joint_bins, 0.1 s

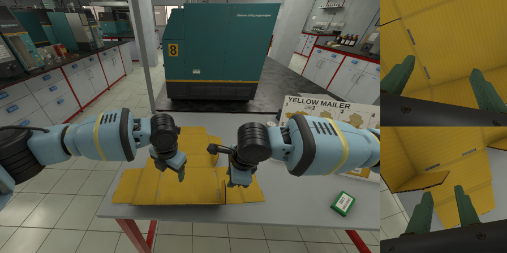R joints 110 37 -98 115 77 -78 -5, 460 -127 956, 20 5 -98, 98 -10 19, 32. L joints 105 25 -92 100 79 -85 45, 488 78 946, 11 -1 -99, -50 -86 -5, 80. Torso joints 461. Base. Camera 165 1 1393, 80 2 -60, 2 -100 0

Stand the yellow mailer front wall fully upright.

130 120 127 110 136 126 113 104 129 127 128 131 132 126 117 180 128 128 128 128
